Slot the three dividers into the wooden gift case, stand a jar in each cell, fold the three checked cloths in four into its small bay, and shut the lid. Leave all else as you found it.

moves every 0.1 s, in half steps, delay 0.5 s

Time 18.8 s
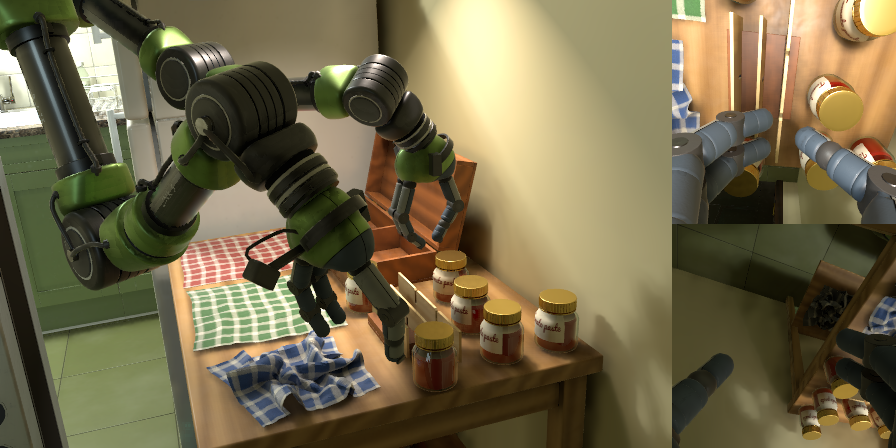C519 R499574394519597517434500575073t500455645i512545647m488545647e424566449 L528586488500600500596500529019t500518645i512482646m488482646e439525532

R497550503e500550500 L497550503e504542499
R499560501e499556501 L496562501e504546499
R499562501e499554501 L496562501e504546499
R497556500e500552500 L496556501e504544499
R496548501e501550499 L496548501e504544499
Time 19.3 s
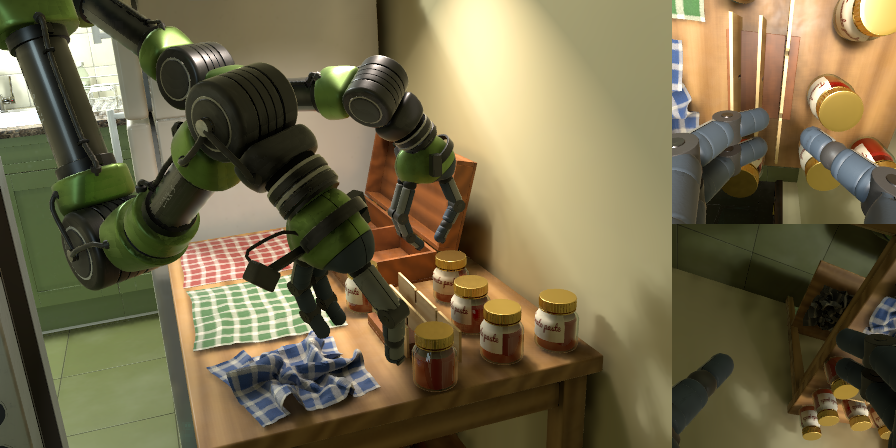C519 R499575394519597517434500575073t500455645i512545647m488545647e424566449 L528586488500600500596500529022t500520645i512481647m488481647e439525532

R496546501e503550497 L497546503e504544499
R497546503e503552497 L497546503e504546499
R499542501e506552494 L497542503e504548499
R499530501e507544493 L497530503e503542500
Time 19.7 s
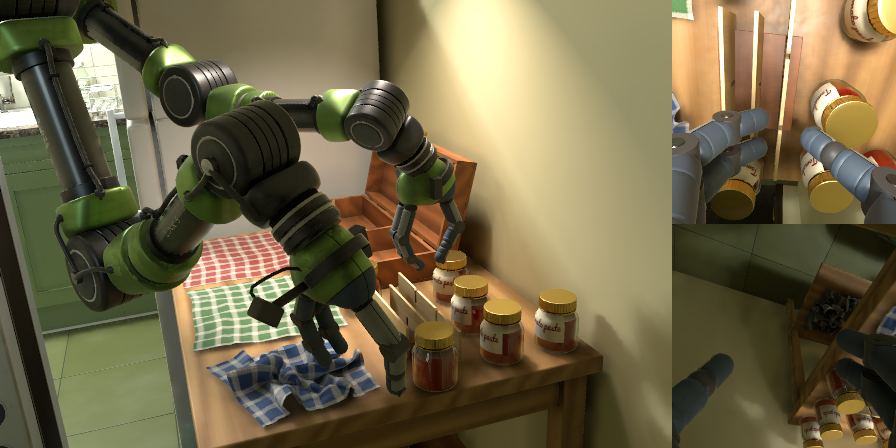C519 R499584394519597517434500575073t500455645i512545647m488545647e423575449 L528596488500600500596500529022t500520645i512481647m488481647e440533532

hold
hold
hold
hold
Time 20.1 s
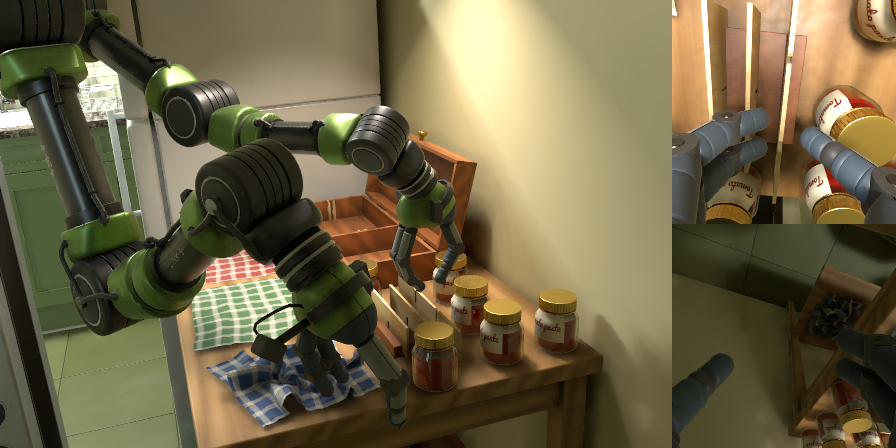C519 R499593394519597517434500575073t500455645i512545647m488545647e423583449 L528604488500600500596500529022t500520645i512481647m488481647e440542532

hold
hold
L496502504499500501500t500497499i500502499m500502499
L494504506499502504500t500490497i500508498m500508498
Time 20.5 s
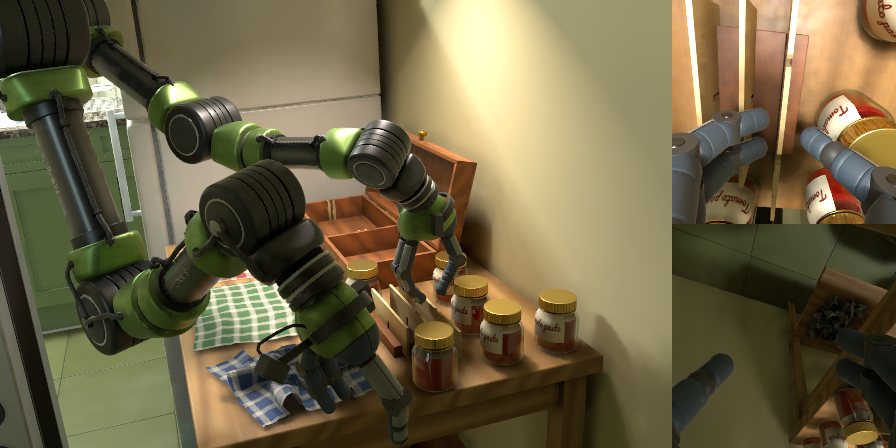C519 R499596394519597517434500575073t500455645i512545647m488545647e424589449 L528608488500600500596500529022t500520645i512481647m488481647e439548532

L493510510499502507500t500499500i500501500m500501500
L493512513497502509500t500491497i500508498m500508498
L493516513t500501502i500500501m500500501
L494516509t500494498i500505499m500505499
L496516504t500503502i500498501m500498501
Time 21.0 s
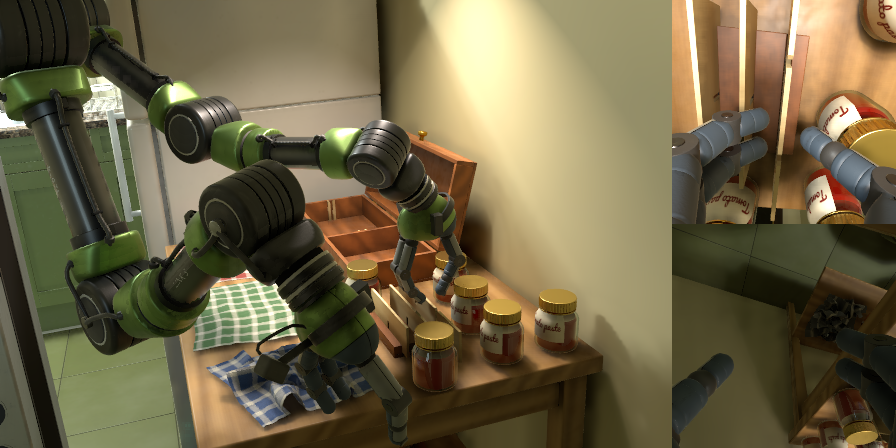C519 R499597394519597517434500575073t500455645i512545647m488545647e424589449 L528608488500600500596500529022t500520645i512481646m488481646e440548532

L496516501i500498501m500498501
L496512501
L496510501
L497506503
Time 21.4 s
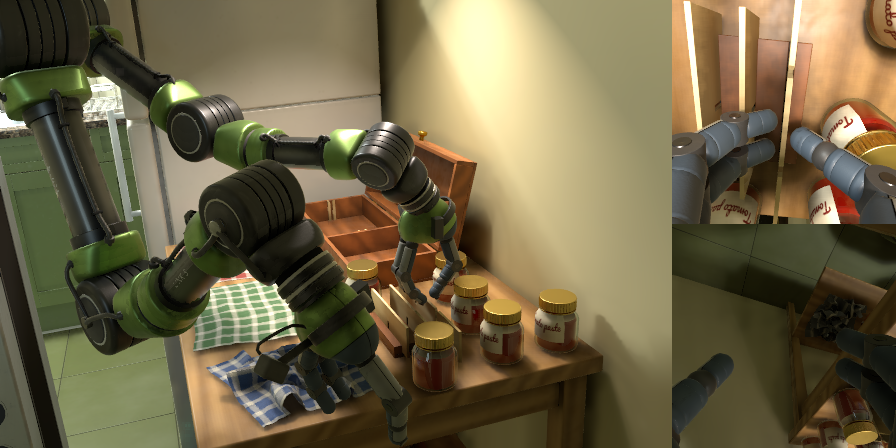C519 R499597394519597517434500575073t500455645i512545647m488545647e424589449 L527610490496600499596504528008t500513643i512487645m488487645e440547533

hold
Lt500502500
hold
Lt500502500
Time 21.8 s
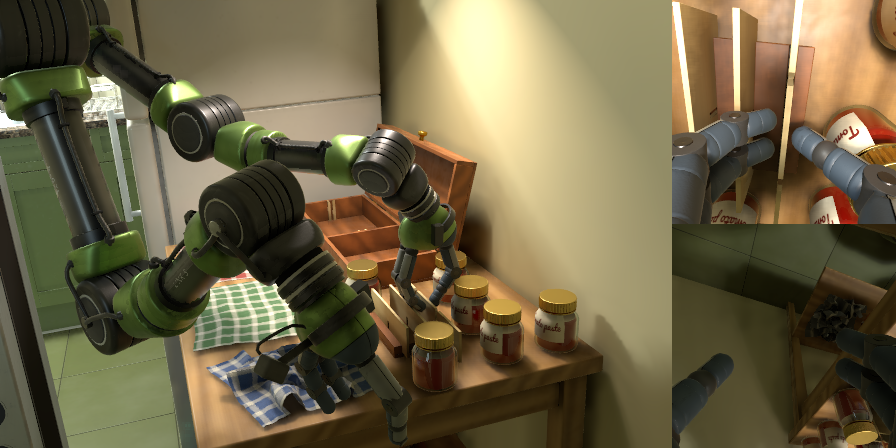C519 R499597394519597517434500575073t500455645i512545647m488545647e424589449 L527613490496600499596504528012t500515645i512486646m488486646e441547534

Lt500496500i500505500m500505500
hold
hold
Lt500496500i500505500m500505500
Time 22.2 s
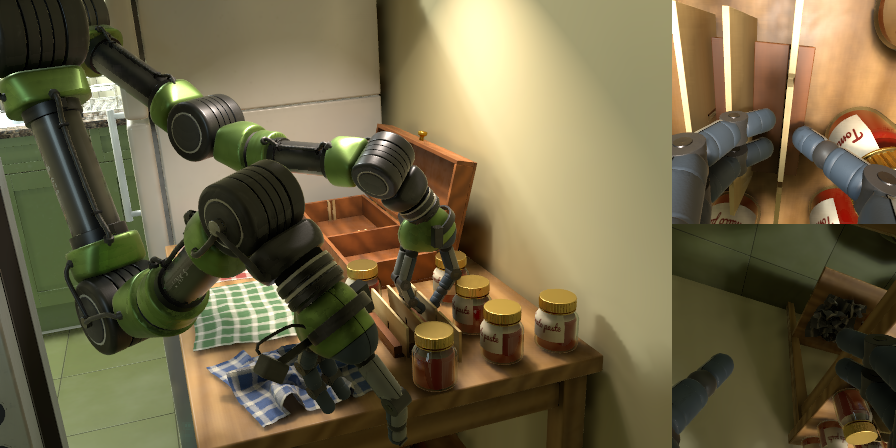C519 R499597394519597517434500575073t500455645i512545647m488545647e424589449 L527614490496600499596504528013t500515645i512485646m488485646e441547534

Lt500496500i500505500m500505500
Lt500496500i500505500m500505500
Lt500496498i500504498m500504498
Lt500485492i500512494m500512494
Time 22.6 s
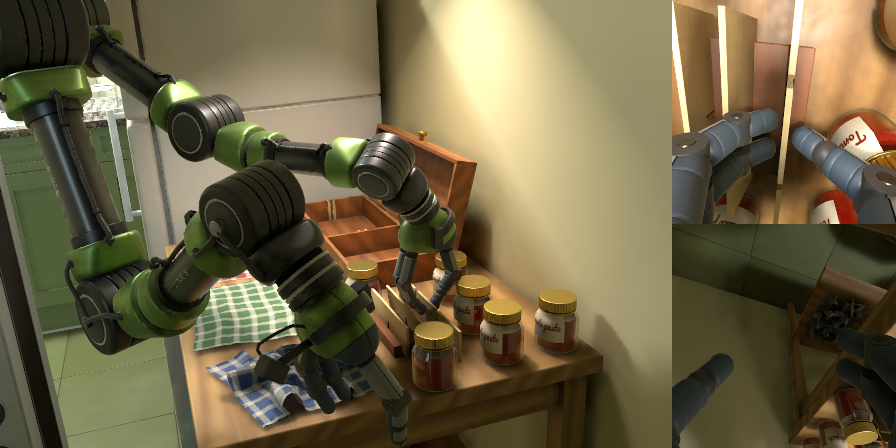C519 R499597394519597517434500575073t500455645i512545647m488545647e424589449 L527614490496600499596504528008t500513645i512488647m488488647e441547534

Lt500475484i500519489m500519489
Lt500473483i500521488m500521488
Li500522488m500521488
hold
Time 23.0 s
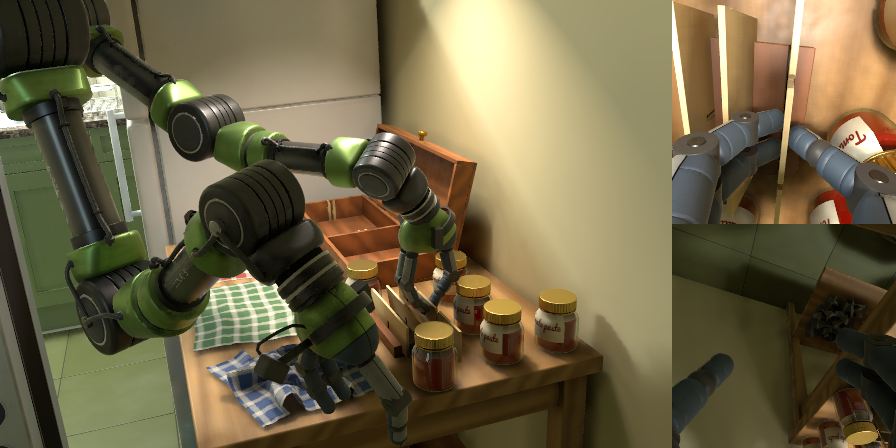C519 R499597394519597517434500575073t500455645i512545647m488545647e424589449 L527614490496600499596504528001t500510646i512492647m488492647e441547534

Lt500475485
hold
hold
hold
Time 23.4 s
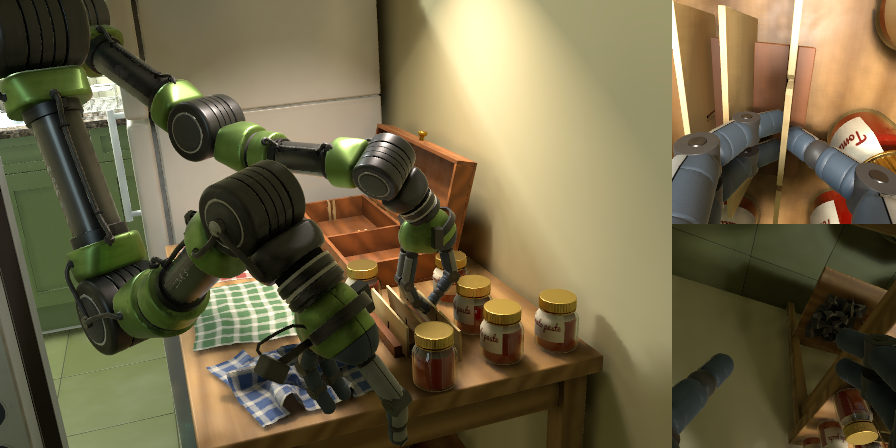C519 R499597394519597517434500575073t500455645i512545647m488545647e424589449 L527614490496600499596505528000t500508644i512493646m488493646e441547534

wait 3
R499494501 L497492503
R499484501e501486499 L497482503e504478499
R499466501e501468499 L496466501e504462499
R499448501e501450499 L496448501e504444499
R496434501e504442496 L496434501e501438499
R496430501e506440494 L494428503e503438500
R496432501e504440496 L496430501e503438500
